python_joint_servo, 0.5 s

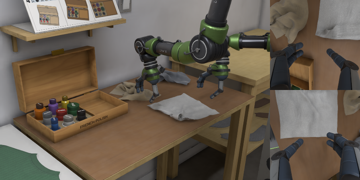R joints -25 -16 100 18 -96 20, 344 -53 898, 37 23 -90, 93 -4 37, 63, tips 0 -41 145, 12 40 147, -12 39 147. L joints -1 4 81 3 -107 0, 488 199 896, 32 -5 -95, -95 0 -32, 64, tips 0 41 145, 12 -40 147, -12 -40 147. Torso joints 826. Base. Camera -589 1169 1527, 71 -59 -39, -64 -77 1
right.servo_j([-0.437, -0.277, 1.749, 0.319, -1.677, 0.349])
right.gripper.move(0.063)
right.move_thumb(0.000, -0.041, 0.145)
right.move_index(0.012, 0.040, 0.147)
right.move_middle(-0.012, 0.039, 0.147)
left.servo_j([-0.026, 0.072, 1.414, 0.050, -1.860, 0.009])
left.gripper.move(0.064)
left.move_thumb(0.000, 0.041, 0.145)
left.move_index(0.012, -0.040, 0.147)
left.move_middle(-0.012, -0.040, 0.147)
torso.move(0.826)
base.move(0.000, 0.000, 0.000)

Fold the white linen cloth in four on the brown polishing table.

right.servo_j([-0.363, -0.306, 1.742, 0.609, -1.520, 0.820])
right.gripper.move(0.064)
right.move_middle(-0.012, 0.040, 0.147)
left.servo_j([0.038, 0.064, 1.403, 0.428, -1.791, 0.551])
left.move_thumb(0.000, 0.042, 0.145)
